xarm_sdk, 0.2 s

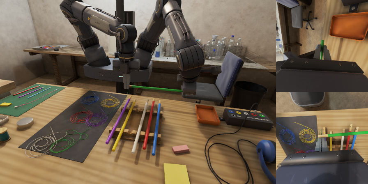R 454 164 91, 1 0 -100, 1 100 0, 0. L 444 443 88, -60 18 -78, 79 -1 -61, 9. Camera 1067 322 368, -89 -15 -44, -18 98 2
right.set_servo_cartesian([454.1, 164.1, 90.8, -179.9, 0.4, 179.4])
right.set_gripper_position(2)
left.set_servo_cartesian([444.2, 442.7, 87.7, -141.9, -8.1, 83.0])
left.set_gripper_position(70)

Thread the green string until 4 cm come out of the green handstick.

right.set_servo_cartesian([470.1, 164.3, 91.1, -180.0, 0.5, 179.4])
right.set_gripper_position(0)
left.set_servo_cartesian([444.2, 442.9, 87.7, -141.9, -8.1, 83.0])
left.set_gripper_position(49)
